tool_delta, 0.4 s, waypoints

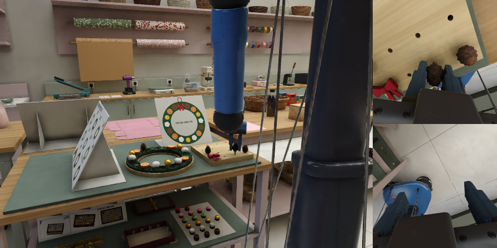R 710 255 1303, 0 100 0, 100 0 9, 94. L 222 394 1133, 1 100 0, 97 -1 -26, 28. Base. Camera 466, 0 24 97, 100 1 0

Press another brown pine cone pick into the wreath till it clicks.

R500500500 L488473452500500500472 B500500500
